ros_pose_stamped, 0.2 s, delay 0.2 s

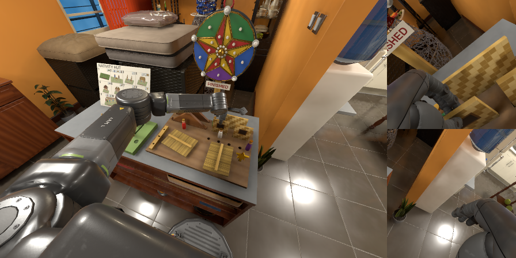R 383 -398 461, 0 0 -100, 98 -17 0, 96, tips 15 -12 123, 21 106 124, 4 106 125, -13 107 122, -28 104 102. L 616 62 113, 4 0 -100, -100 3 -4, 3, tips 15 -37 124, 24 -55 125, 7 -55 125, -10 -40 61, -21 -39 56. Base. Head 20 46. Camera 74 26 608, 64 24 -73, 34 -94 -1
right_pose: {position: {x: 0.3828, y: -0.3979, z: 0.4606}, orientation: {x: 0.766, y: 0.643, z: 0.001, w: 0.001}}
right_gripper: {position: 0.0960}
right_thumb: {thumb_x: 0.0149, thumb_y: -0.0120, thumb_z: 0.1231}
right_index: {index_x: 0.0211, index_y: 0.1056, index_z: 0.1242}
right_middle: {middle_x: 0.0039, middle_y: 0.1063, middle_z: 0.1253}
right_ring: {ring_x: -0.0126, ring_y: 0.1067, ring_z: 0.1216}
right_little: {little_x: -0.0282, little_y: 0.1044, little_z: 0.1022}
left_pose: {position: {x: 0.6156, y: 0.0621, z: 0.1127}, orientation: {x: -0.697, y: 0.717, z: -0.014, w: 0.012}}
left_gripper: {position: 0.0031}
left_thumb: {thumb_x: 0.0151, thumb_y: -0.0367, thumb_z: 0.1240}
left_index: {index_x: 0.0236, index_y: -0.0549, index_z: 0.1252}
left_middle: {middle_x: 0.0068, middle_y: -0.0547, middle_z: 0.1252}
left_ring: {ring_x: -0.0099, ring_y: -0.0402, ring_z: 0.0614}
left_little: {little_x: -0.0208, little_y: -0.0394, little_z: 0.0560}
base: {forward: 0.0000, left: 0.0000, turn_left: 0.000}
head: {pan: 0.349, tilt: 0.804}

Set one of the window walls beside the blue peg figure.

right_pose: {position: {x: 0.3825, y: -0.3979, z: 0.4607}, orientation: {x: 0.766, y: 0.643, z: 0.001, w: 0.001}}
left_pose: {position: {x: 0.6128, y: 0.0766, z: 0.1799}, orientation: {x: -0.710, y: 0.704, z: -0.013, w: 0.012}}
left_gripper: {position: 0.0000}
left_thumb: {thumb_x: 0.0161, thumb_y: -0.0513, thumb_z: 0.1190}
left_index: {index_x: 0.0221, index_y: -0.0476, index_z: 0.1224}
left_middle: {middle_x: 0.0060, middle_y: -0.0469, middle_z: 0.1210}
left_ring: {ring_x: -0.0099, ring_y: -0.0412, ring_z: 0.0575}
left_little: {little_x: -0.0207, little_y: -0.0395, little_z: 0.0531}
head: {pan: 0.348, tilt: 0.803}
